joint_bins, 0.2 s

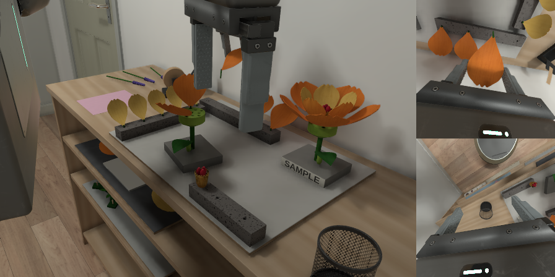R joints 142 37 -102 138 -70 42 -166, 343 -217 1243, 0 0 -100, 0 100 0, 110. L joints 111 35 -118 70 -73 13 138, 663 393 1107, 21 4 -98, -23 97 -1, 74. Torso joints 810. Base. Camera 201 -524 1371, 33 82 -47, 93 -37 1

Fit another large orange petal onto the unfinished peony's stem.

128 128 128 128 128 128 128 255 143 136 134 169 130 137 105 171 128 128 128 128
